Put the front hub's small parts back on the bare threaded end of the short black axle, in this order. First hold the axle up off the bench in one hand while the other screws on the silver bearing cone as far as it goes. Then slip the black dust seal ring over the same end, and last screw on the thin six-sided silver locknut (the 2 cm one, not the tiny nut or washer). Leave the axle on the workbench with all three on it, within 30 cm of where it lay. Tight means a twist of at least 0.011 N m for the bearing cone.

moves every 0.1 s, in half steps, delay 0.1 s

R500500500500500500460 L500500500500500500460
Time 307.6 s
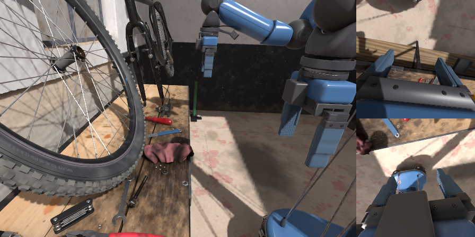C524 R526541438500600500504500600094e604504436 L556552325500600500496500400094e632518327

R497498496500502502460 L494498501500496500460
R494494487499504504460 L481494504502490502460
R489488476501504506500 L467492506504482503500
R482486469501506508460 L453490508504476503460
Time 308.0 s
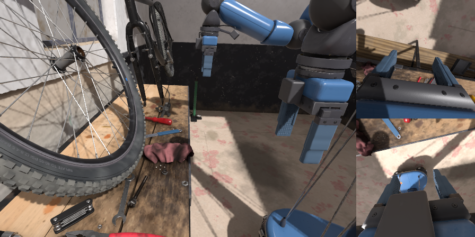C524 R526540436498600500506500600071e604504436 L553551326499600501501501400074e630518327

R477484463501510510460 L442488508503470504460
R477482459501510510470 L438486512503468506466
R478482457500510512500 L434486511505466507500
R476482456500510512500 L434484511505466505500
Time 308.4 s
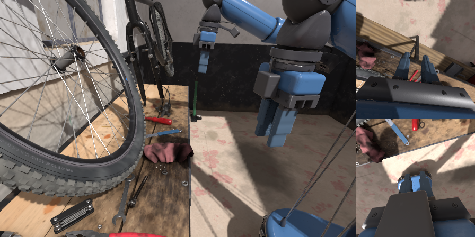C524 R521537427490600501513500599020e602503432 L540548328495600503524504403021e621515327

R476480456500510512500 L434484511505466505500
R476480456500510512500 L436484512505466507500
R476480456500512512500 L434486511505466507500
R476480456500512512500 L434486511503464506500
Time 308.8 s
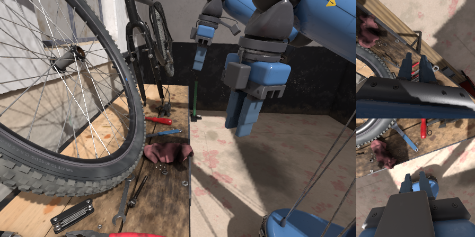C524 R515533418481598503521501598020e601501427 L526545331491599505548509413020e609510327

R478480457500510512500 L434484511503464506500
R477480459500510512500 L436484512505466507500
R475480458500510512500 L434484509505466505500
R476482456500510512500 L434486509505466505500
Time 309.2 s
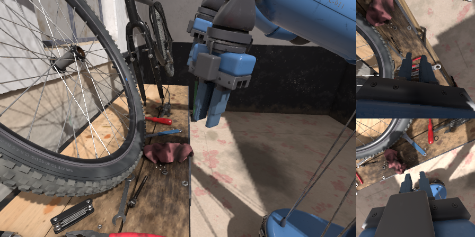C524 R509528407472596506530503595020e599499421 L509542333485599505572514432020e596501328

R476480456500510512500 L434484509505466507500
R477480459500510512500 L434484511503466506500
R478480457500510512500 L434484511503466506500
R475478458500510512500 L436484512505466507500
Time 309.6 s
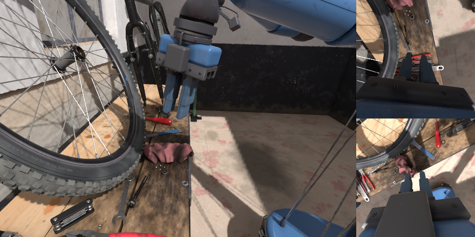C524 R504524398464593509537505593020e597495416 L494539336480598503586519453020e585492330

R477480459500510512500 L438486510505468507500
R479482463500510512500 L442486508503470506500
R484486470499508510500 L453488506503474504500
R489488476499506506500 L465490505504480503500
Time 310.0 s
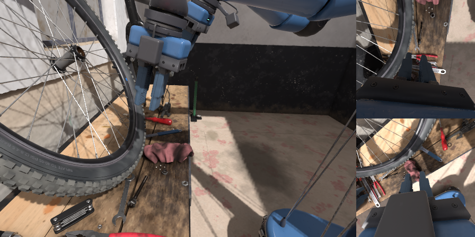C524 R499520390458590512542508590020e595493411 L483536337476597501593523472020e578482331

R494492487499504504500 L479494503502488502500
L492496501
hold
hold
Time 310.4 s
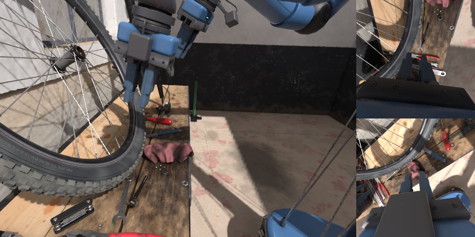C524 R498519388456589512544510589020e595491409 L479535338475597501595525480020e574475332

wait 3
R500498500
Re498504498 Le502508500
Re496510497 Le502516500
Re496512497 L502498500e500518500
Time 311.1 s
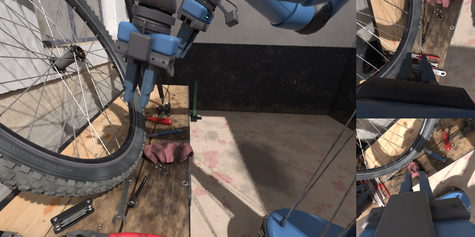C524 R498519388456589512544510589020e594492409 L479535338475597501595525480020e574476332

Re494512497 Le500520500
Re494516497 Le500522500
Re492520497 L500498500e498526500
R500496500e493520495 Le498528500
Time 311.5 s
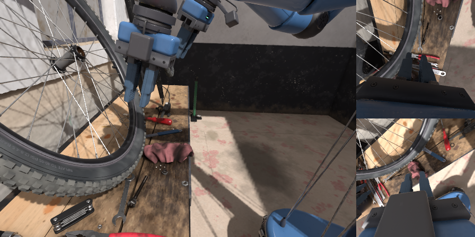C524 R498519388456589512544510589020e593495409 L479535338475597501595525480020e574481332

Re491522495 Le498530500
Re491524495 Le496530501
Re489524494 Le496532501
Re489524494 Le496532501
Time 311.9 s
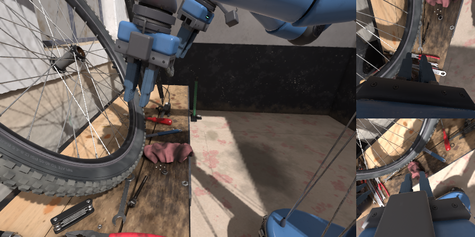C524 R498519388456589512544510589020e591500408 L479535338475597501595525480020e573487332

Re489524494 Le494530501
Re489524494 Le494530501
Re489524494 Le494530501
Re489522494 Le494528501
